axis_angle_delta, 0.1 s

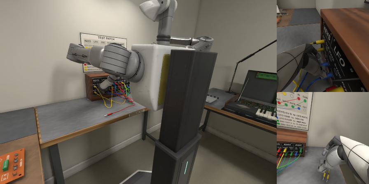R 493 -383 335, 13 23 -96, 88 -48 0, 5, tips 17 35 122, 18 67 124, 7 47 80, -11 44 72. L 648 24 81, 52 -24 -82, 2 -96 29, 0, tips 18 -40 122, 19 -62 123, 7 -49 68, -12 -47 60. Base. Camera -346 495 451, 70 -64 -32, -65 -75 6

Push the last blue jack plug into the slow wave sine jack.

right position: 0.1 0.0 -0.1; rotation: 0.05 1.00 0.02 0.1; gripper: 0.6; thumb: 0.0 0.0 0.0; index: 0.0 0.0 0.0; middle: 0.0 0.0 0.0; ring: 0.0 0.0 0.0
left position: 1.0 0.0 0.0; rotation: -0.20 -0.88 0.43 0.2; gripper: 0.0; thumb: 0.4 -3.3 -1.9; index: 0.7 3.1 -2.3; middle: 0.0 0.0 0.0; ring: 0.0 0.1 0.0
base: 0.0 0.0 0.0
